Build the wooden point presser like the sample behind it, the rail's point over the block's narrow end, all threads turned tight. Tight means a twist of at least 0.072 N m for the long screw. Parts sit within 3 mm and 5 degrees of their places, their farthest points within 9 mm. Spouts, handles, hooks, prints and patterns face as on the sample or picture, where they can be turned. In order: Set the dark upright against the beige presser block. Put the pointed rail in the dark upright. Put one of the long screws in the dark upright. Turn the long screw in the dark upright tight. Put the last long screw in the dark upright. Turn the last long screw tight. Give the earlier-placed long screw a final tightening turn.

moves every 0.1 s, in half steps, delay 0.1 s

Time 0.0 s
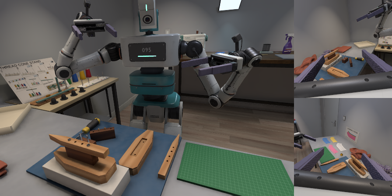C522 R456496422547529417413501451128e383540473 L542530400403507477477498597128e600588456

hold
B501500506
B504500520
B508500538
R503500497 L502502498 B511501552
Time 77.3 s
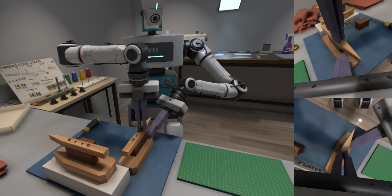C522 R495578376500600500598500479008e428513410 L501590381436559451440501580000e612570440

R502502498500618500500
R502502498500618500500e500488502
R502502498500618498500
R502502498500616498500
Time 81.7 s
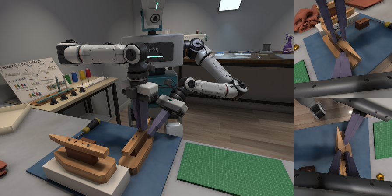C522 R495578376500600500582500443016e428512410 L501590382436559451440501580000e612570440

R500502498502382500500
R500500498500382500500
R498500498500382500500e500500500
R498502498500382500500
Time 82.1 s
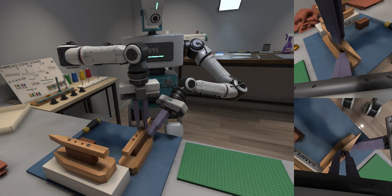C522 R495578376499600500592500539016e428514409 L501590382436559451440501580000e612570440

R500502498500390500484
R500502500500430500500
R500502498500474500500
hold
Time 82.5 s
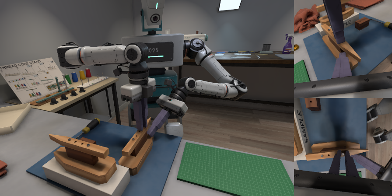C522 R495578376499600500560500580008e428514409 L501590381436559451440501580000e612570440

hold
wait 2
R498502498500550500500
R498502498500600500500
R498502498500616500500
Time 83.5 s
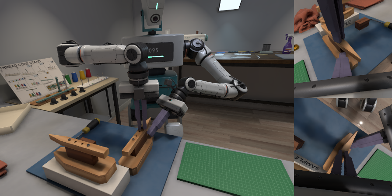C522 R495578377500600500600500490008e428513410 L501590382436559451440501580000e612570440

R498502498500618500500
R498502498500618500500
R498502498500618500500
R498502498500616500500e500486502
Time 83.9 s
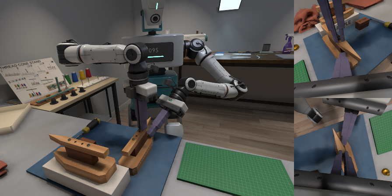C522 R495578376500600500545500411008e428512410 L501590381436559451440501580000e612570440

R498502498500616500500
R497502497500618500500
R498502500500618500500
R498502500500618500500
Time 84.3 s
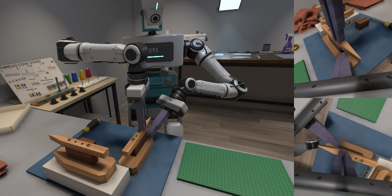C522 R495578376501600500460500409008e428509410 L501590381436559451440501580000e612570440

R498502500500618500500
R498502500502618500500
R498502500502616500500e504486501
R498502500500616500500
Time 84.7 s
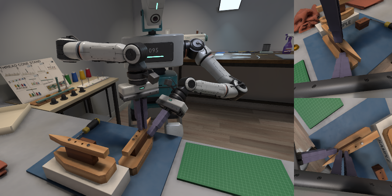C522 R495578376501600499407501464008e428508410 L501590381436559451440501580000e612570440

R498502500500618500500
R498502500502618500500
R498502500502618500500
R500502500500618500500
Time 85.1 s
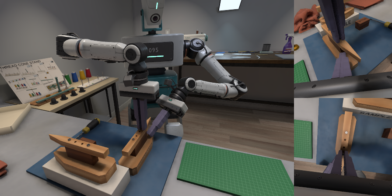C522 R495578376500600499419501559008e428505411 L501590381436559451440501580000e612570440

R500502500500616500500e508482502
R500502500502616500500
R500502498502610500510
R500502498500570500508
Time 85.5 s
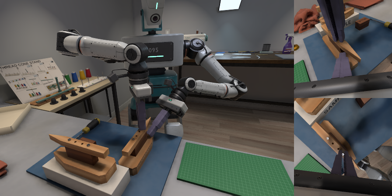C522 R495578376500600499483501599008e429502411 L501590382436559451440501580000e612570440

R500502498500528500500
hold
R500502498500494500500
R498502498500452500500
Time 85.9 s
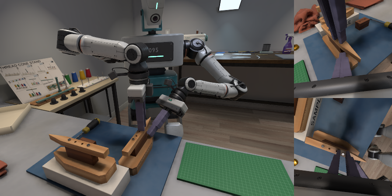C522 R495578376499600499516501599016e430501411 L501590382436559451440501580000e612570440

R498502498502406500500
R500502498502386500500
R500502498500382500500
R500502498500382500500
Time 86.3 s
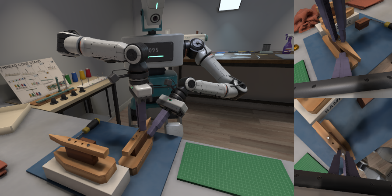C522 R495578376499600500459500591016e429504411 L501590381436559451440501580000e612570440

R498502498500382500500e498504500
R500502498500382500500
R500502498500382500500
R500502498500382500500
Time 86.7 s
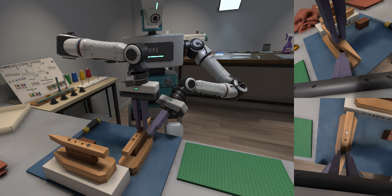C522 R495578376500600499403500525016e428505411 L501590382436559451440501580000e612570440

R500502498500384500500
R500502500502384500500
R498502498502382500500
R500502498500382500500
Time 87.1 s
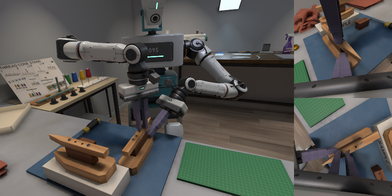C522 R495578376500600500426500432016e428509410 L501590382436559451440501580000e612570440

R500502498500382500500
R500502500502382500500
R500502498502382500500
R500502498500382500500e500502500
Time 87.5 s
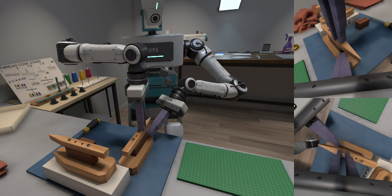C522 R495578377500600500507500400016e428512410 L501590382436559451440501580000e612570440

R500502498500382498500
R498502498502382500500
R498502498500382500500
R500502498500382500500
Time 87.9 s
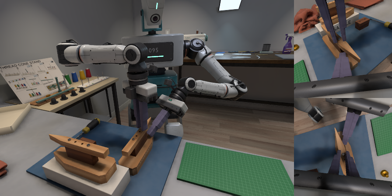C522 R495578376500600501575501434016e428512410 L501590382436559451440501580000e612570440

R498502498500382500500
R500502498500382500500
R500502498502384500500
R500502498502384500500e504496499
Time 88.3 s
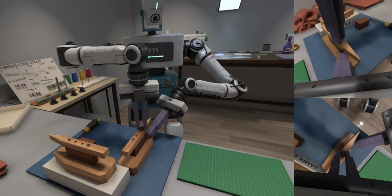C522 R495578376500600500599500517016e428514410 L501590381436559451440501580000e612570440

R500502498500390500484
R498502498500430500500
R498502498500474500500
hold
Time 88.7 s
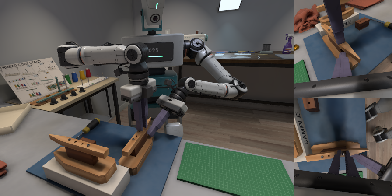C522 R495578376499600500561500579016e428514409 L501590381436559451440501580000e612570440

hold
hold
hold
R500502498500550500500
R500502498500598500500
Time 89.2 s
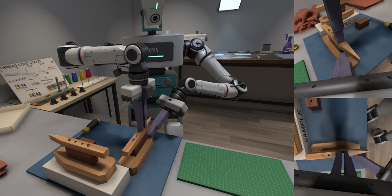C522 R495578376499600500560500580008e428514409 L501590382436559451440501580000e612570440

R500502498500616500500
R498502498500618500500
R498502498500618500500
R498502498500618500500
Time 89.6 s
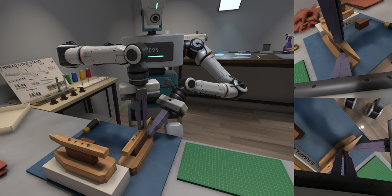C522 R495578377500600500600500501008e428513410 L501590382436559451440501580000e612570440

R498502498502618500500
R498502498502618500500e502490500
R498502498502618500500
R498502498502618500500
